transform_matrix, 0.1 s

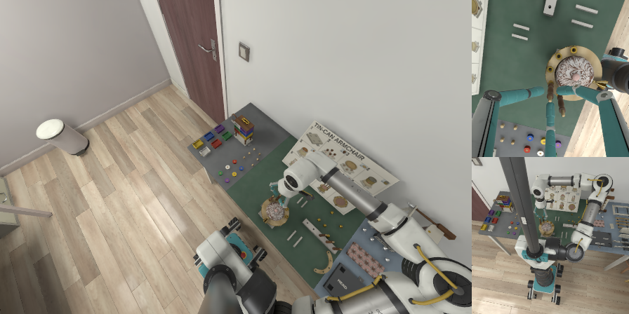R 392 46 987, 3 0 -100, -96 26 -3, 24, tips 0 -19 200, 16 9 199, -15 9 199. Base. Camera 114 42 1773, 30 33 -89, 74 -68 0
matrix: -0.264 -0.964 0.026 0.392 -0.964 0.264 0.001 0.046 -0.008 -0.025 -1.000 0.987; gripper: 0.024; thumb: 0.000 -0.019 0.200; index: 0.016 0.009 0.199; middle: -0.015 0.009 0.199
base: 0.000 0.000 0.000

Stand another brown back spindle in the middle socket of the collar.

matrix: -0.264 -0.964 0.027 0.394 -0.964 0.264 0.002 0.044 -0.009 -0.025 -1.000 1.007; index: 0.016 0.010 0.199
